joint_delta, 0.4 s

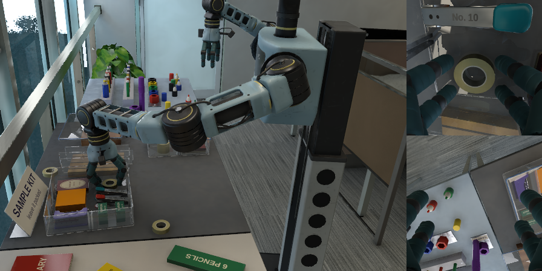R joints 118 107 -89 135 105 -115 -49, 271 -389 1061, 0 0 -100, 17 98 0, 90, tips 19 -53 131, 19 53 131, -19 53 131, -19 -53 131. L joints 68 25 -75 61 -104 90 50, 551 170 824, -13 -3 -99, 95 28 -14, 39, tips 18 28 131, 19 -28 131, -19 -28 131, -19 31 131. Torso joints 683. Base. Camera 253 1159 1451, 2 -91 -42, -100 -4 4

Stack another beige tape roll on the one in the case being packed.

R500500500501500500500500t500500500m500500500r500499500 L543533521565526565531499t500500500i500499500r500497500 B500500500
